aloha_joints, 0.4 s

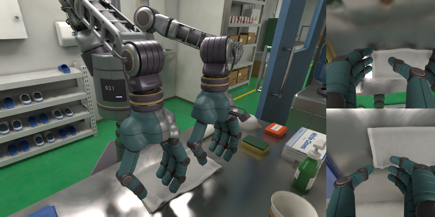R joints -26 87 13 41 -35 59 -83, 804 325 75, 9 7 -99, -63 77 0, 53, tips 0 -42 232, 37 43 234, 0 40 234, -37 40 235. L joints 74 88 91 99 -112 95 152, 655 509 76, 8 6 -99, 63 -78 1, 53, tips 0 42 232, 37 -40 234, 0 -40 235, -37 -45 235. Torso joints 219. Camera 1198 378 493, -91 -7 -42, -8 100 1
[1.294, 1.536, 1.580, 1.735, -1.947, 1.664, 2.653, 0.26, 0.000, 0.042, 0.232, 0.037, -0.040, 0.234, 0.000, -0.040, 0.235, -0.037, -0.045, 0.235, -0.452, 1.516, 0.224, 0.724, -0.603, 1.036, -1.454, 0.26, 0.000, -0.042, 0.232, 0.037, 0.043, 0.234, 0.000, 0.040, 0.234, -0.037, 0.040, 0.235, 0.219]

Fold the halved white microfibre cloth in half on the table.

[1.186, 1.435, 1.625, 1.598, -1.801, 1.727, 2.619, 0.29, 0.000, 0.044, 0.232, 0.037, -0.042, 0.234, 0.000, -0.042, 0.235, -0.037, -0.042, 0.235, -0.451, 1.285, 0.249, 1.060, -0.641, 0.983, -1.328, 0.29, 0.000, -0.045, 0.232, 0.037, 0.043, 0.234, 0.000, 0.042, 0.234, -0.037, 0.042, 0.235, 0.219]
